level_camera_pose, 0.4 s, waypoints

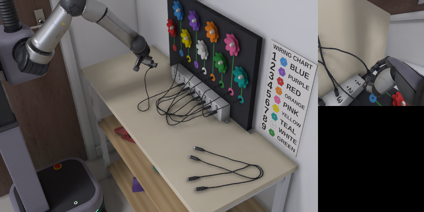R -71 884 1410, 65 74 17, -56 32 76, 2, tips 14 27 90, 16 47 92, 6 38 52, -9 36 47. Base. Camera 1013, -3 62 79, 100 6 0
R482721602565574517444532576002t500500500i500500500m500500500r500500500 B500500500

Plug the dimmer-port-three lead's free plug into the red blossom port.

R498729608569572506453537580000t502510495i502489494
